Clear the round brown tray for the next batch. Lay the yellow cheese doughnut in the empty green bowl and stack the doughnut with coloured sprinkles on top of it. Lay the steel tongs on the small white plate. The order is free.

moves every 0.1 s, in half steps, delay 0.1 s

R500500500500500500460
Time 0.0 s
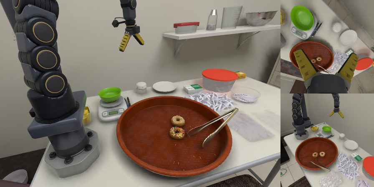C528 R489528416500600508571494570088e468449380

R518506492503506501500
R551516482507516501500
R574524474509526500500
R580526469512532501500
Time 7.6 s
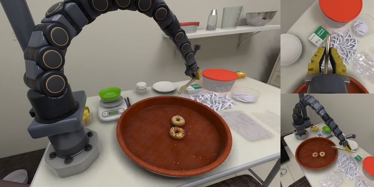C528 R563566414544577545572500430006e514494367

R452506595493480505500
R447508593493480505500
R448510590495482504500
R445516589495482504500
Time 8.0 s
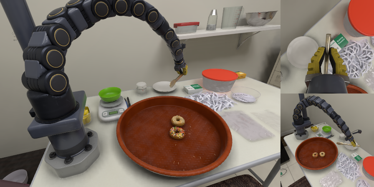C528 R553567434534581547581499442006e508495384

R444524588495484504500
R449530583496486502500
R458544569496488502500
R473544553498492501500
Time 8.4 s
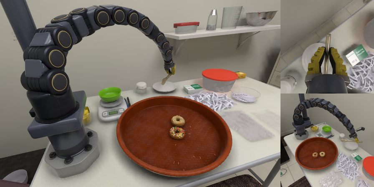C528 R541573452527584548588500452006e501502399

R486530528498496501500
R496508511
hold
R502500499
R501504497
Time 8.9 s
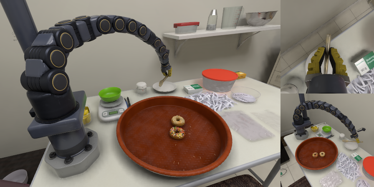C528 R539578458525584548589500454006e498509406

R499524492
R497542488
R494546487
R495536489500500500538
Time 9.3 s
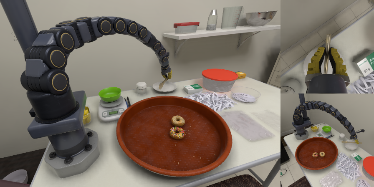C528 R539583456525584548589499454006e499512406

R498520495
hold
hold
hold
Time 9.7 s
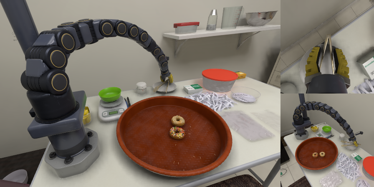C528 R538588455525584548589499454040e499515406

hold
R497466493
R495430485500500500529
R503414466500502500500
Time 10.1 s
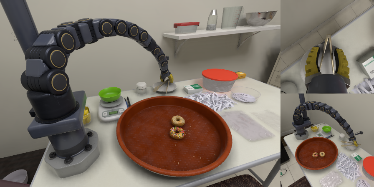C528 R538586454525584548589499454040e499512405

R507418442502504499500
R510440419502504499500
R514464402502506499500
R516484392502506499500
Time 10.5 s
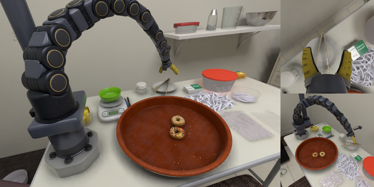C528 R538569443527583549588499452070e502494392

R511494390503506501500
R506502388504508498500
R504500389504508498500
R498500390504508498500
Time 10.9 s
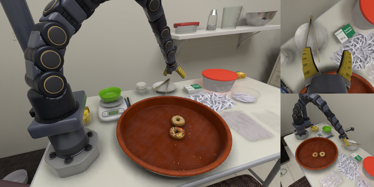C528 R541567420531581549585500448070e509488371

R493500389504508498500
R487502390504508498500e504494400
R481502391504508498500e498494400
R475504393504508498500e492500397
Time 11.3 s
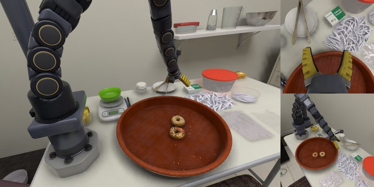C528 R539567396535579550582500443070e511486348

R473508394502508499500e488510392
R474520396502506499500e488522392
R474532400502504499500
R480542415501504497500
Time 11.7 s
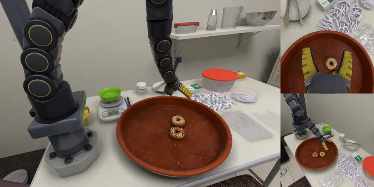C528 R533569373539577550579500438070e509488325

R485544437
R495528463500502500500
R501510487
hold
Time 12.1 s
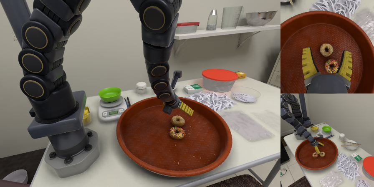C528 R530577360541576550577500437070e507497309

hold
R503524503
R507548506
R508556508
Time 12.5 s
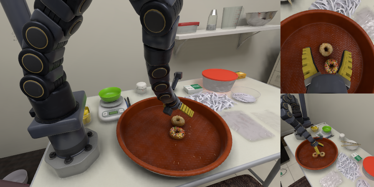C528 R531579360541577550577500436070e508499309

R506554508500500500490
R503544507e513540514
R502534504e510528513
R501518502e505514507
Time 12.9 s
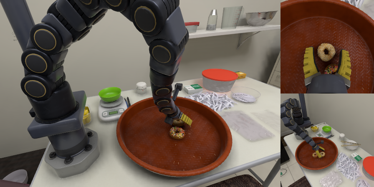C528 R532590361541576550577500436061e512510311

Re501504502
hold
R500500500500500500478
hold
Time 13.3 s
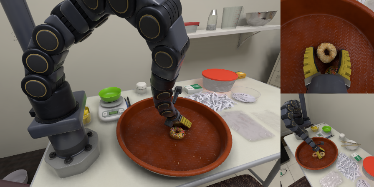C528 R532592362541576550577500436061e512512312

hold
hold
R500496500
R501474502
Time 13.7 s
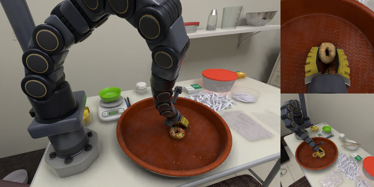C528 R532592361541576550577500436042e512512312

R503450501
R502436499
R500440500
R500462500
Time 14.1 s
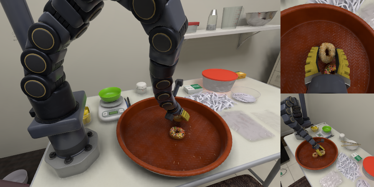C528 R532583361541576550577500436041e510503311

hold
hold
R501500502
R500496504500498500500
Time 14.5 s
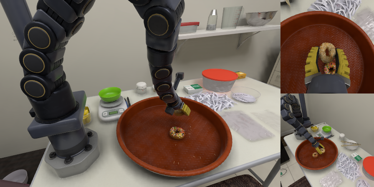C528 R532578361541577550577500436041e509499311

R491476515500494500500
R481460530500486500500
R463464551500476500500
R452476565500468500500
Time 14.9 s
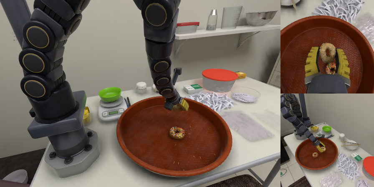C528 R529573366537577552582500442041e508493315

R447484564500464500500
R449490557500462500500
R449492553500462500500
R448494547501462502500
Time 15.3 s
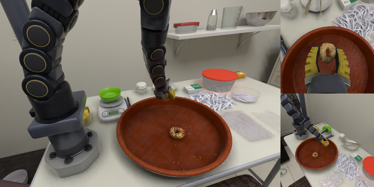C528 R519570378524577559593499463041e507491321

R449494542501462502500
R448494540500462500500
R449494538500464500500
R450492535500464500500
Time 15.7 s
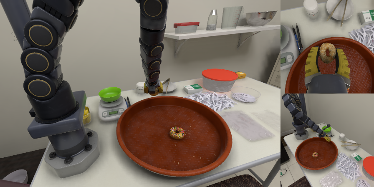C528 R508568388506577564600500491041e507491326

R448492531500462500500
R447494530500462500500
R444494527501464502500
R444492527501464502500
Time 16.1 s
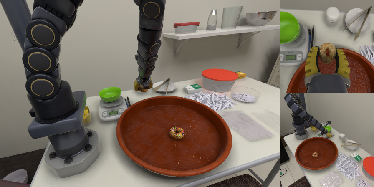C528 R496567395488577563598500519041e507492331

R441492524498462501500e493504525
R438490523500462500500
R433492521500464500500
R427492519500464500500
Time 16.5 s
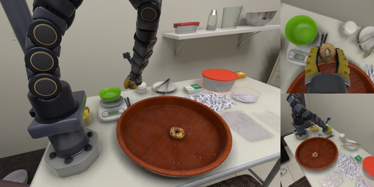C528 R482565401469577556588500548041e505492339

R421496519500462500500
R418502523501462502500
R424514527501468502500
R435520526500476500500
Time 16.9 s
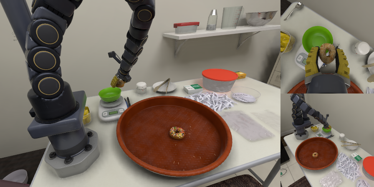C528 R467564404456577547573500568041e503493348

R462514517500488500500
R487504506500496500500
hold
R500500500
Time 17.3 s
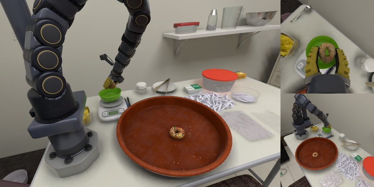C528 R458567408451577542565500576041e501495357

R499504498
R493522494
R486540489
R488548488
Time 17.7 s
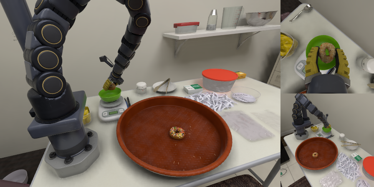C528 R457570407451577542565500576041e501496358

R495548493
R498542496
R499532498499500498508
R500516500
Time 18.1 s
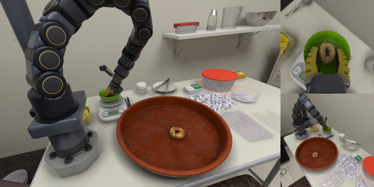C528 R456580406451577542565500576049e503505362

hold
hold
hold
hold
R500466500
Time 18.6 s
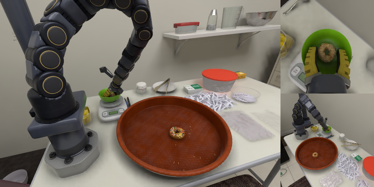C528 R456581406451577542565500576051e502506362

R504430500501500502518
R521412497
R541412493
R568440481e508460429
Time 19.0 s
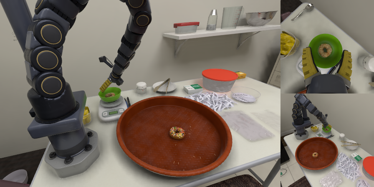C528 R458566405451577542565500576070e501495357

R590474472e520484435
R597494462e524496444
R599502452e524496450
R594506446e523494457
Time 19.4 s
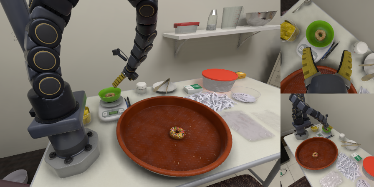C528 R477561398451577542565500576070e504490343

R588506442500502500500e523490462
R578506440500512500500e520486461
R567506443499522498500e515486454
R553504446497530499500e505492446
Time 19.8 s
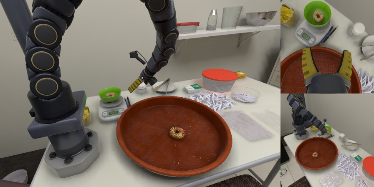C528 R495562386454576545570500572070e509488333

R543502453497536499500e496496441
R536502458499538498500
R529502461499536498500
R525502463497536499500
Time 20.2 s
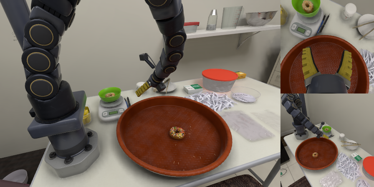C528 R504563376467577555586500551070e509487321

R527504462497538499500
R523504464500538500500
R522502464500538500500
R519502463498536501500
